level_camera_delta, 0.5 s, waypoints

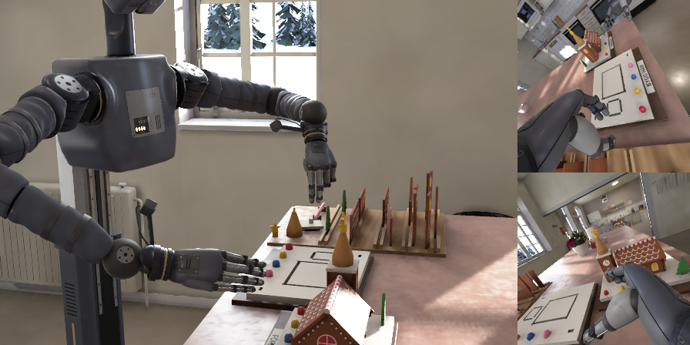R -53 456 1210, 57 44 69, 81 -20 -55, 96, tips 15 -12 123, 21 106 124, 4 106 125, -13 107 122, -28 104 102. L 133 423 1638, 1 100 1, -7 -1 100, 35, tips 15 -22 124, 24 -72 125, 7 -72 126, -10 -41 66, -21 -39 59. Base. Camera 1480, 0 22 98, 100 2 0

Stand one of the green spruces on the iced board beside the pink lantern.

R500500500i500500500r500500500 L540510584499410501499t500500500m500500500r500500500l500500500 B500500500
